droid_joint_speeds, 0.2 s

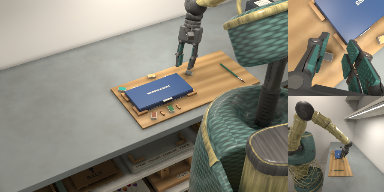R joints 140 10 28 101 -9 -57 63, 673 -13 838, -27 22 -94, 62 79 0, 36. Torso joints 418. Camera -638 466 1827, 75 -18 -64, -24 -97 -1

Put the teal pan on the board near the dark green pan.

[-0.17, -0.13, 0.29, -0.24, 0.16, -0.27, 0.01, 0.68, 0.001]
